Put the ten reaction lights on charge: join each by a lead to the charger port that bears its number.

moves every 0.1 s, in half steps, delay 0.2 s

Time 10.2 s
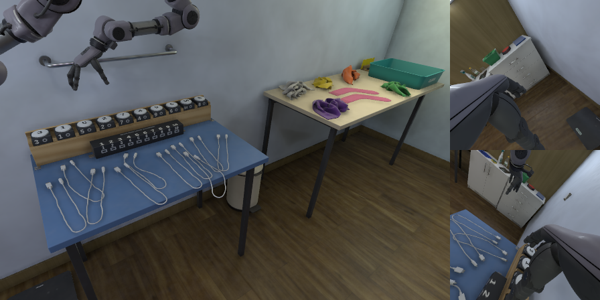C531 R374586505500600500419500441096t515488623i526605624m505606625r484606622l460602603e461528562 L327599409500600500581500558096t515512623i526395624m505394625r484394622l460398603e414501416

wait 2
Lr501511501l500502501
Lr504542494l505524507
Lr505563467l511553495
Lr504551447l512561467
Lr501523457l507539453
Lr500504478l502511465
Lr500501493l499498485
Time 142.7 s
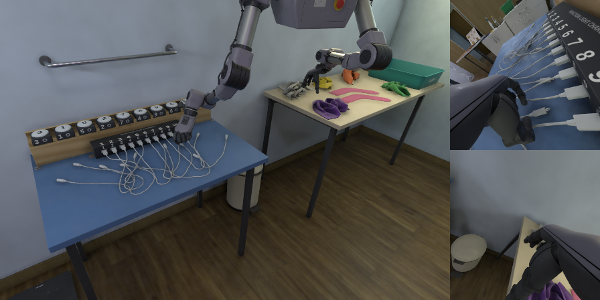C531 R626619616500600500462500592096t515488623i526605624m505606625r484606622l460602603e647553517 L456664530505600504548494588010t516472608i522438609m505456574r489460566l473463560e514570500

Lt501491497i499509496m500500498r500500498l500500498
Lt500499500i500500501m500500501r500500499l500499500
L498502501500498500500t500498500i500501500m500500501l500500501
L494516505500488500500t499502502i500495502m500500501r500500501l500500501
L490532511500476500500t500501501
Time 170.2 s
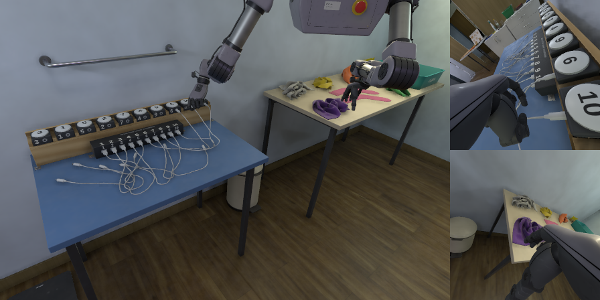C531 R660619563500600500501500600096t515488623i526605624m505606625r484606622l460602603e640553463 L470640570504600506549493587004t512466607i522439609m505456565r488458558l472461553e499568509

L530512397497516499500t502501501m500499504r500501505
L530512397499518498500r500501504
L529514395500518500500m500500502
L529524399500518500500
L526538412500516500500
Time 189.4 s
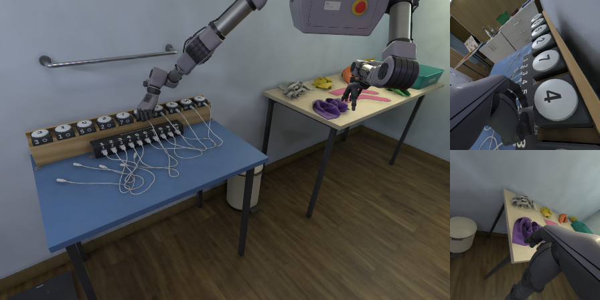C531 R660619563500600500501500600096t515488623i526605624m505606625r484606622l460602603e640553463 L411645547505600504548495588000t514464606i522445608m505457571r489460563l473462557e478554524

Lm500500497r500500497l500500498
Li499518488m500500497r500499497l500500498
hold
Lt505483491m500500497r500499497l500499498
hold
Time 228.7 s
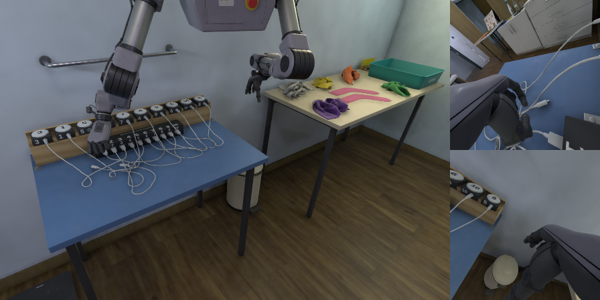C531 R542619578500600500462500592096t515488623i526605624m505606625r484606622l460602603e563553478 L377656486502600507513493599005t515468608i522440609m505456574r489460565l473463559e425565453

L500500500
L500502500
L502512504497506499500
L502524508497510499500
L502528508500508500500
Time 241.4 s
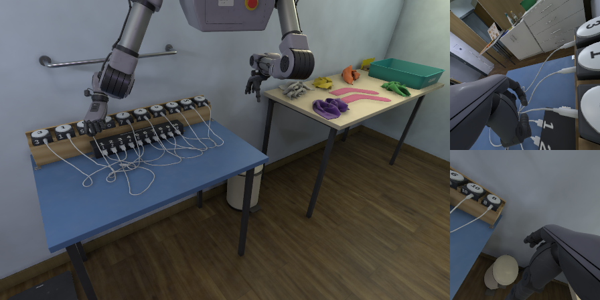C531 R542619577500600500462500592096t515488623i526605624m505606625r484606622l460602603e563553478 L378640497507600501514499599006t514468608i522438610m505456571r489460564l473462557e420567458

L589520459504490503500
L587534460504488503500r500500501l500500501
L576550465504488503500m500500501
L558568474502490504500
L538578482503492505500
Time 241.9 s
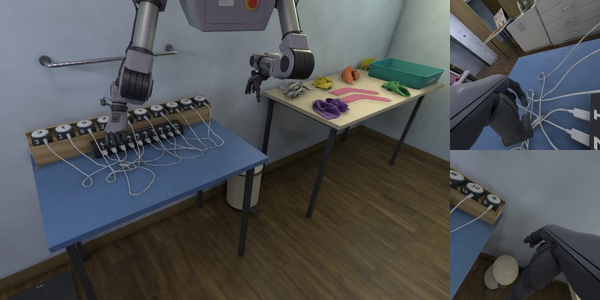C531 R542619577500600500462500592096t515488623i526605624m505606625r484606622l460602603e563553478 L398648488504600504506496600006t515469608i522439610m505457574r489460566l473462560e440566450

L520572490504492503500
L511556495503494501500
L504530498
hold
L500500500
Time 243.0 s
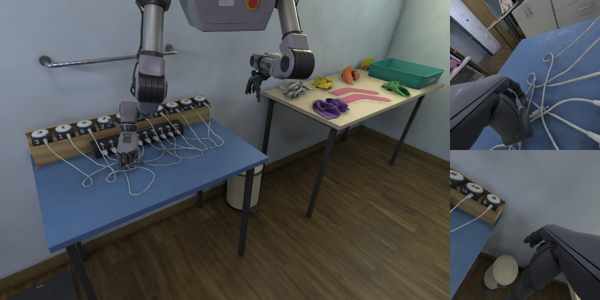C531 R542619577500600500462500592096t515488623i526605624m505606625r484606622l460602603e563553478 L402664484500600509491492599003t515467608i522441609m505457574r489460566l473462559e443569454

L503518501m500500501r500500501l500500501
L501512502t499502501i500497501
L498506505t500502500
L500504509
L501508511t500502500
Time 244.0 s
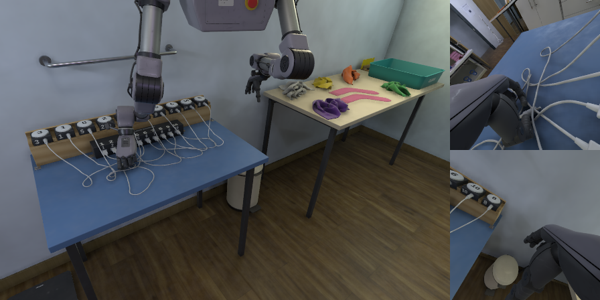C531 R542619577500600500462500592096t515488623i526605624m505606625r484606622l460602603e563553478 L401670486500600510488491599007t515470608i522439609m505456574r489459566l473462559e442571458

L501510502
hold
Lt501498500i500498502
Lt501498501i500498503
Li500497503
L502502504
L502496504500500500500i500497503
L502498504496498500500i500497503
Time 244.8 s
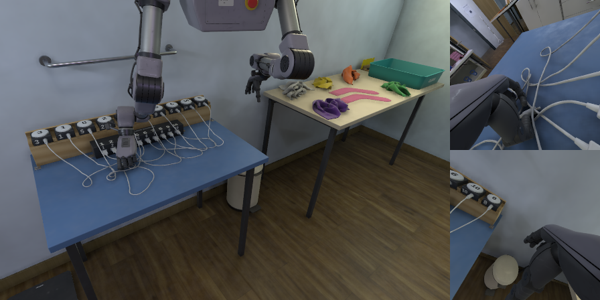C531 R542619577500600500462500592096t515488623i526605624m505606625r484606622l460602603e563553478 L401670486500600509488491599007t516469609i522438609m505456574r489459566l473462559e442571459

L501500506491496500500
L501506506
L501510502t500501499i500499500
L502512499
L503512501
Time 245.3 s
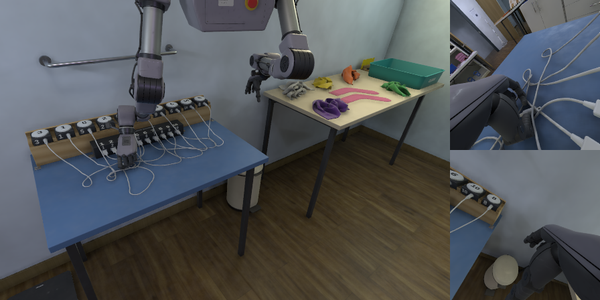C531 R542619577500600500462500592096t515488623i526605624m505606625r484606622l460602603e563553478 L401669487500600505486495599007t516468609i522436611m505456574r489459566l473462559e442573461

Lt499501500i500500501
L502510504
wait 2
Lt501496499i500503499m500500499r500500499l500500499
Lt501495499i500504499m500500498r500500498l500500498
Lt501494499i500504499m500500497r500500497
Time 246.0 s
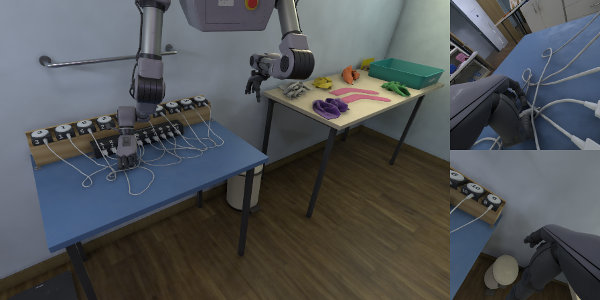C531 R542619577500600500462500592096t515488623i526605624m505606625r484606622l460602603e563553478 L401670486500600504486496599008t515470608i522437609m505456574r489459566l473462559e442573462

Lt501495499i500504499m500500497r500500497l500500498
Lt500496499i499505499m500500497l500499498
Lt500496499r500500498
Li500505499m500500498
L503506505t500496499i499505500l500500499
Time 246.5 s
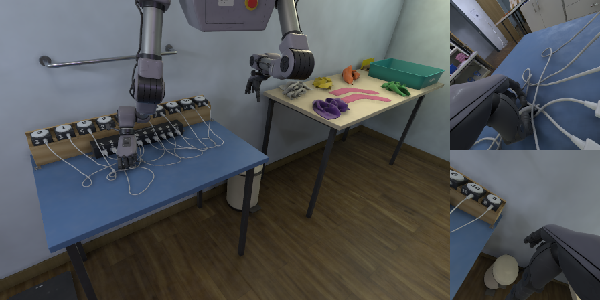C531 R542619577500600500462500592096t515488623i526605624m505606625r484606622l460602603e563553478 L401670486500600504486496599001t516464607i522440607m505456570r489459562l473462556e442573462

Lt500496499
Lt500495498i499506499m500500499
Lt501494498i500507498r500499499l500500499
Lt501493497i499508497
L503506505t501492497i499509497m500500499
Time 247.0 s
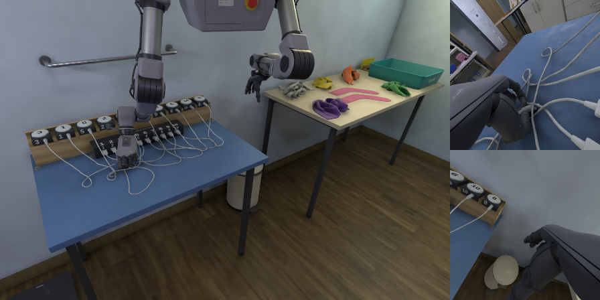C531 R542619577500600500462500592096t515488623i526605624m505606625r484606622l460602603e563553478 L401670486500600504486496599000t516463607i522441607m505456568r489459561l473462555e442573462

L510494502t501491496r500500499
L520482499i499510496l500499499
L529476495t501489495i499511494m500500499r500500499
L530474494t502488494i499512493m500499498r500499498l500499499
L523470498t501492497i499509496m500500497r500499498l500499498
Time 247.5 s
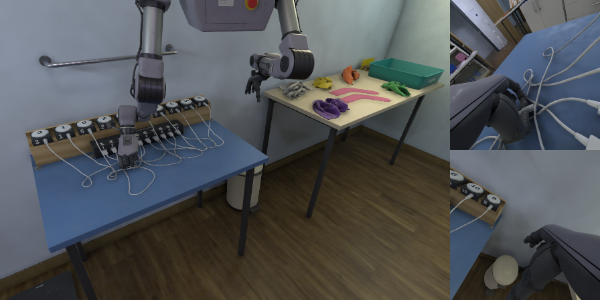C531 R542619578500600500462500592096t515488623i526605624m505606625r484606622l460602603e563553478 L403668486500600505486495599000t516463607i522442609m505456567r488459560l473461554e445572459

L513466500m500500497r500499498
L504478500m500499498r500499498
L502492499t501491496l500500499
hold
L500500500
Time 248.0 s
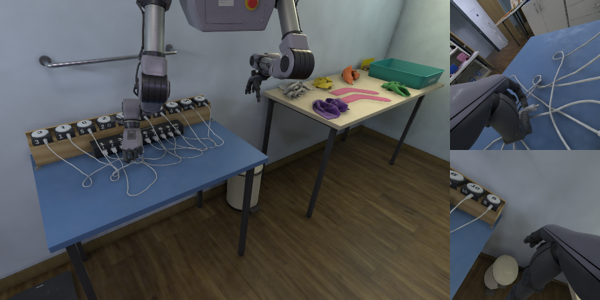C531 R542619577500600500462500592096t515488623i526605624m505606625r484606622l460602603e563553478 L407661486500600505486495599000t515463608i522443610m505455563r488457557l472460552e447569455

L498498501
L488488512500506500500
L474476528500512500500
L459464544500520500500
L452458552499528498500
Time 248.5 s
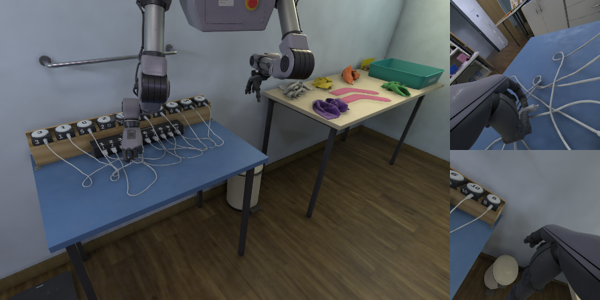C531 R542619577500600500462500592096t515488623i526605624m505606625r484606622l460602603e563553478 L406659487500600505489495599000t515463608i522443610m505455563r488457556l472460551e446570456

L448458558499534498500
L446460562499534498500
L444462563502534499500
L444468563502534499500
L444480563500534500500
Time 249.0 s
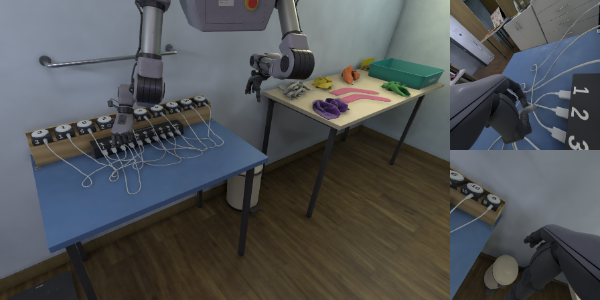C531 R542619578500600500462500592096t515488623i526605624m505606625r484606622l460602603e563553478 L392648504503600505519495598000t515463608i522443610m505455563r488457556l472460551e440573463

L446490564500530500500
L455498555500522500500t502490495i499510494m500500499
L468500540500510500500t502491496
L482502522
Li499509495
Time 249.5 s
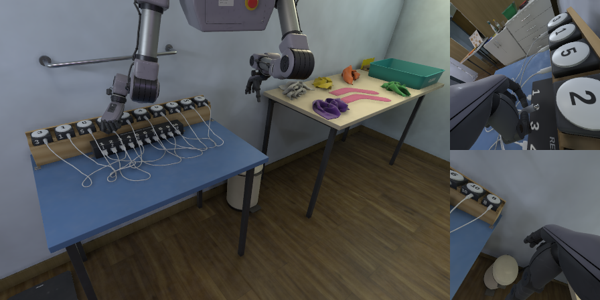C531 R542619578500600500462500592096t515488623i526605624m505606625r484606622l460602603e563553478 L380645517505600504540494592000t515463608i522443610m505455563r488457556l472460551e434577475

hold
hold
hold
hold
L499498503500514500500
L498496505500528500500
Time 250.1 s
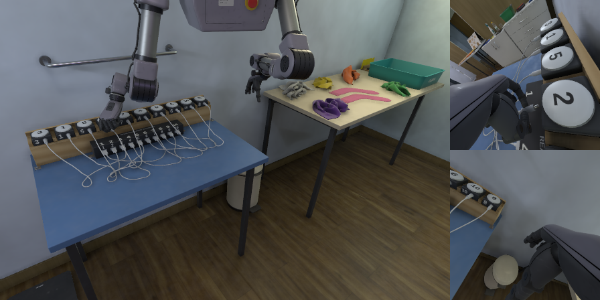C531 R542619577500600500462500592096t515488623i526605624m505606625r484606622l460602603e563553478 L378645519505600504540494591000t515463608i522443610m505455562r488457556l472460551e433577476

L499496507500534500500
L498496505500532500500
L500496504501522502500
hold
hold
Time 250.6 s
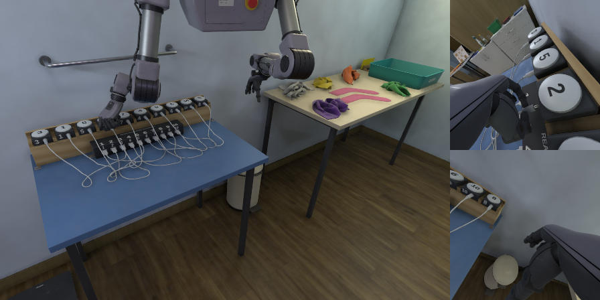C531 R542619577500600500462500592096t515488623i526605624m505606625r484606622l460602603e563553478 L378644521506600502560494579000t515463608i522443610m505455562r488457556l472460551e436576473

hold
L495502504
L493502508
L492500511
L492498511
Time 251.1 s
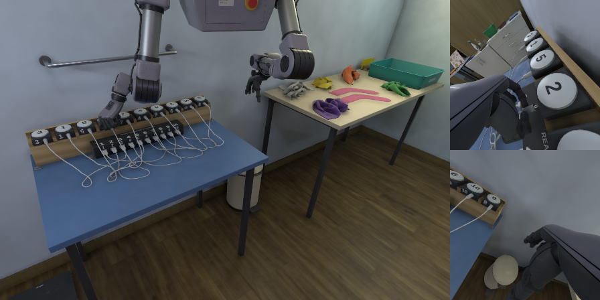C531 R542619577500600500462500592096t515488623i526605624m505606625r484606622l460602603e563553478 L378644521506600503562495578000t515463608i522443610m505455562r488457556l472460551e436577474

L493496512
L494496514t503489495i499512493
L494496514t504487493i499513491
L492496515t505486492i499515490
L488496517t505484491i499517488
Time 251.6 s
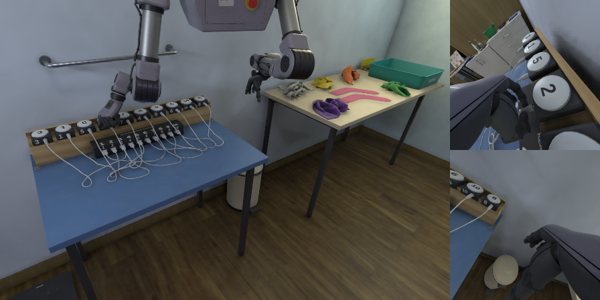C531 R542619577500600500461500592096t515488623i526605624m505606625r484606622l460602603e563553478 L377644523506600502562495579000t513462608i522442610m505455562r488457556l472460551e435577476

L489494519t506482490i499519487
L487494520t506481489i498520486
L488496521
Li498520485
hold
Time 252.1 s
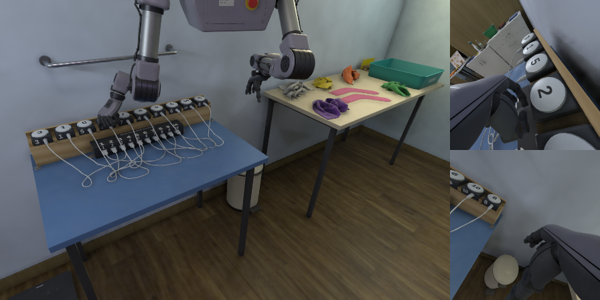C531 R542619577500600500461500592096t515488623i526605624m505606625r484606622l460602603e563553478 L376644524506600502561495579000t511460607i522442610m505455562r488457556l472460551e434577478

hold
hold
L495498513
L494500514
L494500516
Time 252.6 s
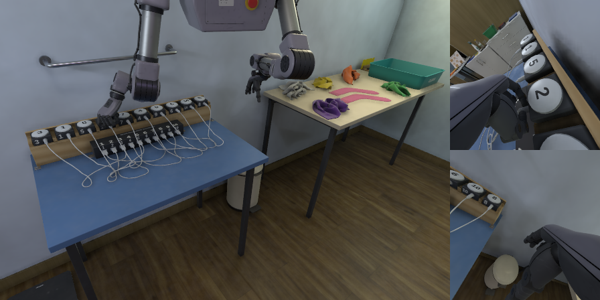C531 R542619577500600500462500592096t515488623i526605624m505606625r484606622l460602603e563553478 L375644525506600502562495579000t511460607i522442610m505455562r488457556l472460551e434578479

L493500517t509483490
hold
L493498517
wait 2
L495498513t505491495i499511493
L497498508t499500500i500501500
L499500503t500501500i500499500
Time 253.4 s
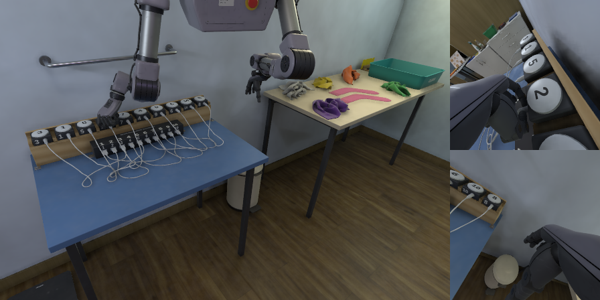C531 R542619577500600500462500592096t515488623i526605624m505606625r484606622l460602603e563553478 L375644525506600502561495579000t512460607i522442610m505455562r488457556l472460551e434578479

L501500497
L504500494499500498500t501501500i500499500
L507496492t500502500i500499500
L515482480t500506501i500495500m500500501
L526466463t501504500i500499499m500501503r500501503l500501502
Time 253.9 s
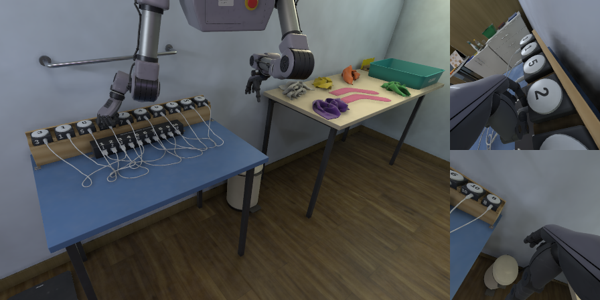C531 R542619577500600500462500592096t515488623i526605624m505606625r484606622l460602603e563553478 L375644525506600503562494578000t512462608i522440610m505455562r488457556l472460551e434577477

L539460443t502506500i500497499m500501505r500502504l500501504
L549460432t502507501i500495500m500500506r500502506l501502505
L555464425t502510502i501492500m500500506r500502506l500501505
L557468421t502511501i501490500m500500505r500501505l500501504
L556472422t502510499i501489500m500501505
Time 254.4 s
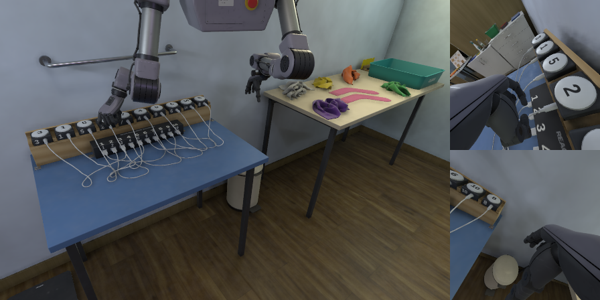C531 R542619577500600500462500592096t515488623i526605624m505606625r484606622l460602603e563553478 L384635512506600503562494578010t513470608i523435610m505456568r489459561l473462556e440571459

L557472419t501510501i501491502r500500502l500500502
L554474423t500507501i500495501l500500501
L553474426t500504501
L545478441
L533484457
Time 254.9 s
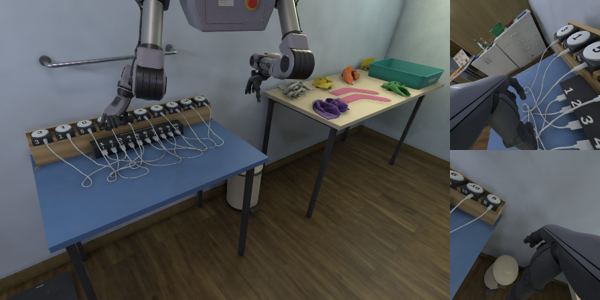C531 R542619577500600500462500592096t515488623i526605624m505606625r484606622l460602603e563553478 L399627491506600503562495578031t515485610i524422611m505456574r489460566l473462559e451557438

L517490476
hold
hold
hold
hold
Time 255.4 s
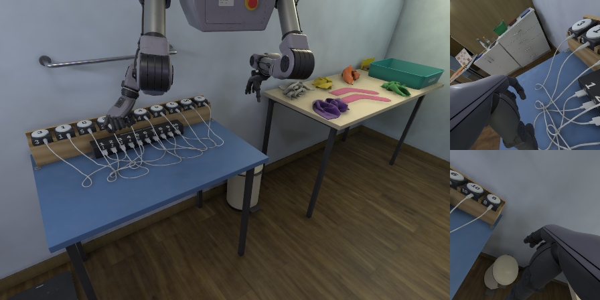C531 R542619577500600500462500592096t515488623i526605624m505606625r484606622l460602603e563553478 L405624483506600502562494579031t515485610i524422611m505456574r489460566l473462559e455551433

hold
hold
hold
hold
hold
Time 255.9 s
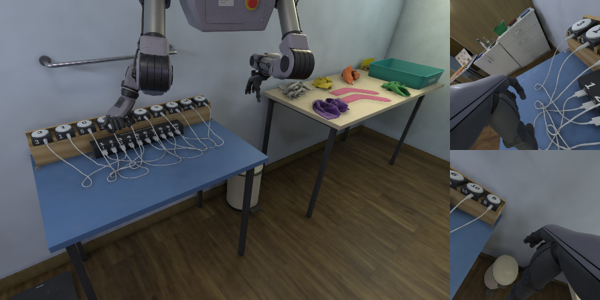C531 R542619577500600500462500592096t515488623i526605624m505606625r484606622l460602603e563553478 L404624483506600502562494579031t515485610i524422611m505456574r489460566l473462559e455551433

hold
hold
hold
hold
hold
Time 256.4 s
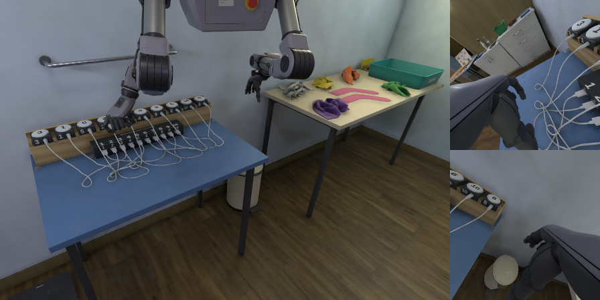C531 R542619577500600500462500592096t515488623i526605624m505606625r484606622l460602603e563553478 L404624483506600502562494579031t515485610i524422611m505456574r489460566l473462559e455551433

done
